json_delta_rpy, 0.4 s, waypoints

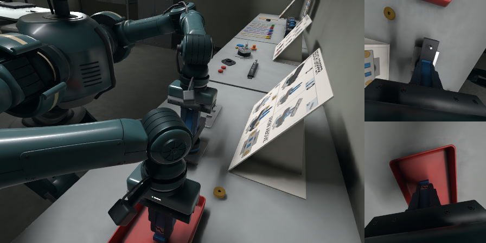R 425 -363 37, 0 0 -100, -98 19 0, 17. L 424 -111 90, 0 0 -100, -98 18 0, 17. Base. Camera 485 -604 428, -13 83 -54, 98 20 7

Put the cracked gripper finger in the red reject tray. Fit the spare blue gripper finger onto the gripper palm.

{"right": {"position": {"x": 0.0, "y": 0.1, "z": -1.0}, "grip": 0.40}, "left": {"position": {"x": 0.1, "y": 0.0, "z": -2.5}, "rotation": {"roll": -0.2, "pitch": 0.0, "yaw": 0.0}, "grip": 0.37}}
